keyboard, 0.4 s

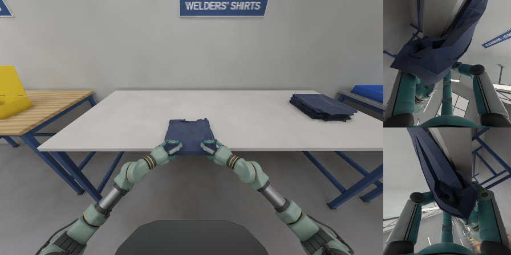R 66 457 481, -69 7 72, -63 44 -64, 31, tips 0 -13 147, 37 21 153, -12 7 147. L -69 457 480, 68 7 73, -64 -44 63, 31, tips 0 14 147, 37 -22 152, -12 -7 147. Base. Head 0 36. Camera 496, 0 58 81, 100 0 0

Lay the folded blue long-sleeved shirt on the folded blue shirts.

R> f1 x2 L> f1 w1 x2
